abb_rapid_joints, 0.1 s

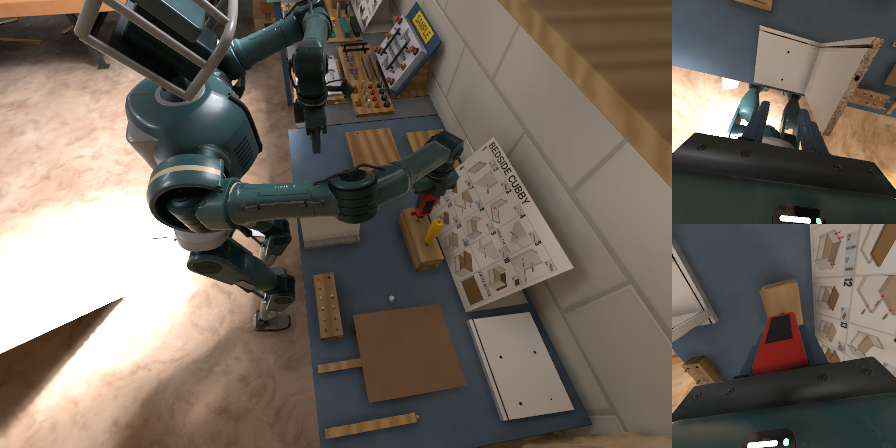R joints 101 15 -117 55 -69 78 123, 603 -144 986, 0 -4 -100, 100 4 0, 42. L joints 107 11 -78 109 -69 99 -79, 306 -22 1145, 0 1 -100, 1 -100 -1, 40. Torso joints 432. Base. Camera 260 -629 1712, 9 53 -85, 99 -15 1
T_ROB_R: MoveAbsJ [100.5,14.6,-116.6,54.5,-69.2,78.3,123.1], vmax, fine, tool0;
T_ROB_R: g_MoveTo 41.8;
T_ROB_L: MoveAbsJ [107.3,11.4,-78.1,108.9,-68.7,98.7,-78.8], vmax, fine, tool0;
T_ROB_L: g_MoveTo 39.9;
Set_torso [432.2];
Set_base [0.0,0.0,0.0];

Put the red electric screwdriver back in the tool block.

T_ROB_R: MoveAbsJ [99.8,14.1,-116.7,53.6,-69.1,78.7,122.6], vmax, fine, tool0;
T_ROB_R: g_MoveTo 69.8;
Set_base [0.0,-0.1,0.0];
